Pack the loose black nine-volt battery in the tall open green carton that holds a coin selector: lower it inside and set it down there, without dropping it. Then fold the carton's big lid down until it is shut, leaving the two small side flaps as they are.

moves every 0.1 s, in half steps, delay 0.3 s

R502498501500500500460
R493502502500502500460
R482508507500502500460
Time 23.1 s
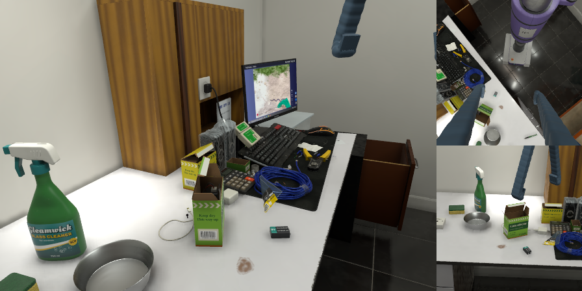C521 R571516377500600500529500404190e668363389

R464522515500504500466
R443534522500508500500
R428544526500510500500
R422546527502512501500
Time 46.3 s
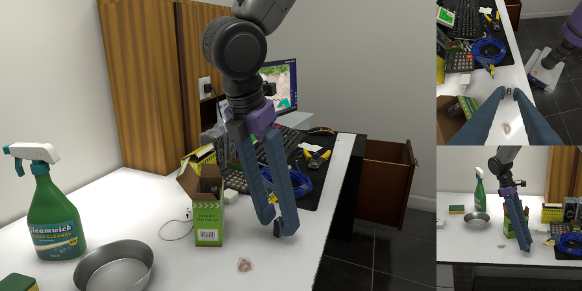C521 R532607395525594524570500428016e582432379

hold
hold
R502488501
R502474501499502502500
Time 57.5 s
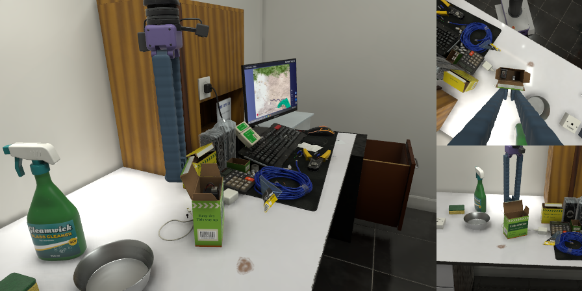C521 R477576403499600500493500400011e581432398

R544520498
R531524498
R523524500
R516518499
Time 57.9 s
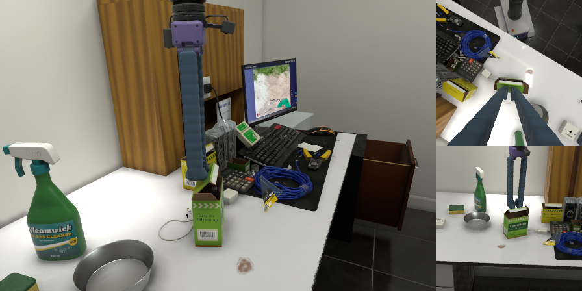C521 R489578402498600500493500400011e587423398

R510512500
R506506499
hold
hold
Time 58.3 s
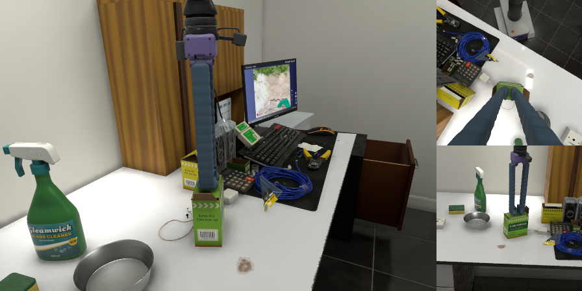C521 R492583402499600500493500400011e587423398

R504490501500500497529
R504472501
R502440501
R502414501
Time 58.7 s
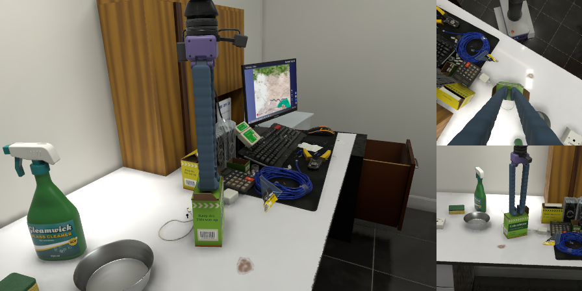C521 R493582402500600500493500400014e587423398

R502404501
R503410500
R501430498
R502454501
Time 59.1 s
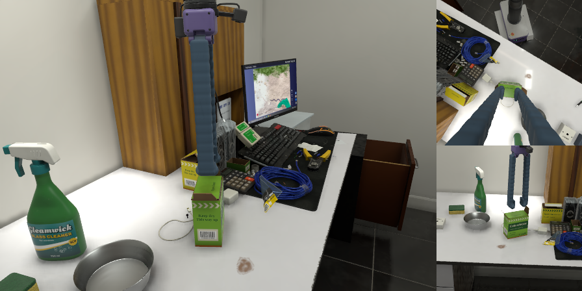C521 R493567402500600500493500400040e591416398

R502480501
hold
hold
hold
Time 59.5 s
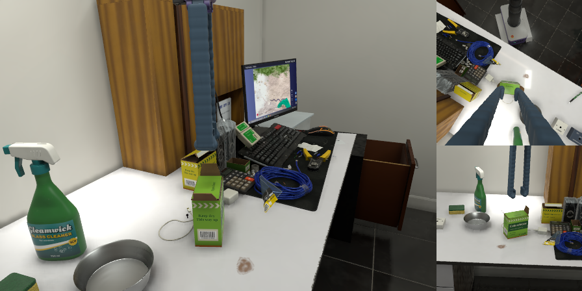C521 R493556402500600500493500400040e594412398

hold
R500496500
hold
hold
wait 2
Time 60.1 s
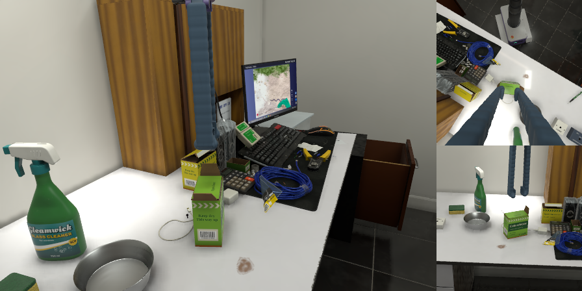C521 R493556401500600500493500400040e594413398

hold
hold
hold
hold
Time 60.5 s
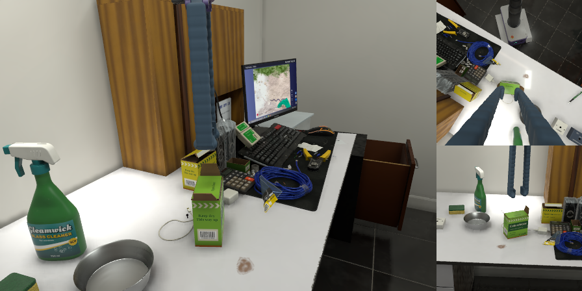C521 R493556401500600500493500400040e594413398

hold
hold
hold
hold
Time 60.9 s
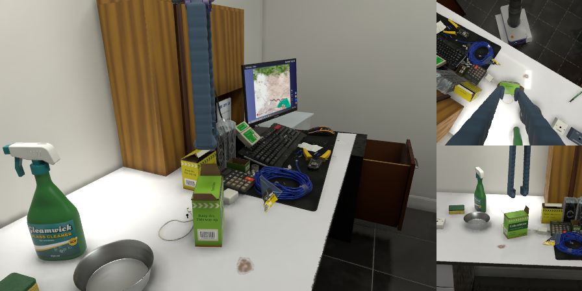C521 R493556401500600500493500400040e594413398

done
